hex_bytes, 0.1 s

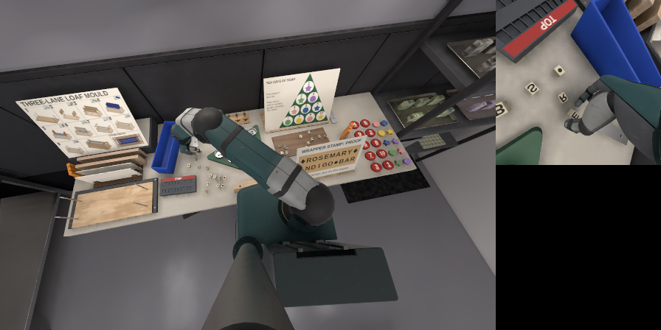R -303 871 431, 49 86 12, -87 49 1, 19, tips 15 21 124, 16 68 124, 6 43 68. Base. Head -3 68. Camera 893, 0 93 37, 100 0 0

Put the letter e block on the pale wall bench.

800800800800800800C138008008007FC80D7FF8007F481E800800800800800
